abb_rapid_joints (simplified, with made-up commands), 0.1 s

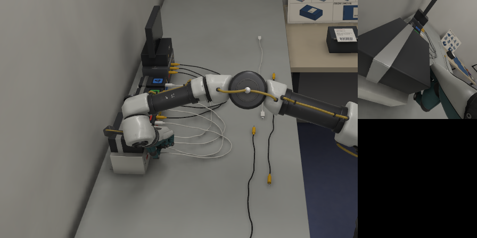R joints -38 121 41 -73 94 -70, 347 -697 890, -9 2 -100, -86 -51 7, 0, tips 16 41 107, 19 54 109, 7 46 63, -10 44 56, -22 42 50. Torso joints 193. Base. Camera 931 141 1815, -49 -61 -62, -74 67 -8
MoveAbsJ [-38.1,121.4,40.9,-72.8,93.8,-69.9], v10, fine, tool0;
g_MoveTo 0.0;
Set_thumb [15.6,41.1,106.8];
Set_index [18.7,53.7,108.8];
Set_middle [6.8,45.5,62.9];
Set_ring [-10.4,43.5,55.7];
Set_little [-22.4,41.8,50.3];
Set_torso [192.8];
Set_base [0.0,0.0,0.0];

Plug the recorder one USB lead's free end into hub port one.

MoveAbsJ [-40.0,122.0,38.5,-71.3,93.3,-71.3], v100, fine, tool0;
g_MoveTo 0.4;
Set_thumb [22.4,67.5,81.7];
Set_index [26.4,24.7,82.1];
Set_middle [6.8,45.5,63.0];
Set_ring [-10.6,43.3,55.9];
Set_little [-21.9,41.8,50.7];
Set_base [0.2,-0.1,0.0];
